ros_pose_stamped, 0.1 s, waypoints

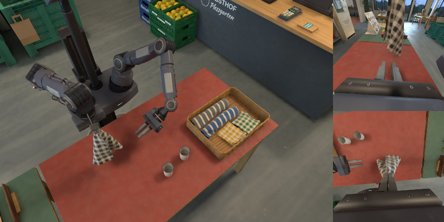R 531 -174 438, -1 0 -100, 0 -100 0, 2. L 531 9 223, 0 -93 -38, -100 0 0, 16. Base. Camera 1092 -213 1216, -48 34 -80, 59 81 -1
right_pose: {position: {x: 0.5311, y: -0.1744, z: 0.4382}, orientation: {x: -1.000, y: -0.001, z: 0.003, w: 0.001}}
right_gripper: {position: 0.0020}
left_pose: {position: {x: 0.5314, y: 0.0088, z: 0.2228}, orientation: {x: 0.587, y: -0.586, z: 0.395, w: 0.395}}
left_gripper: {position: 0.0157}
base: {forward: 0.0000, left: 0.0000, turn_left: 0.000}

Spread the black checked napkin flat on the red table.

right_pose: {position: {x: 0.5318, y: -0.1741, z: 0.4375}, orientation: {x: -1.000, y: 0.000, z: 0.002, w: 0.001}}
right_gripper: {position: 0.0029}
left_pose: {position: {x: 0.5324, y: 0.0089, z: 0.2222}, orientation: {x: 0.589, y: -0.587, z: 0.393, w: 0.393}}
base: {forward: -0.0009, left: -0.0001, turn_left: 0.000}
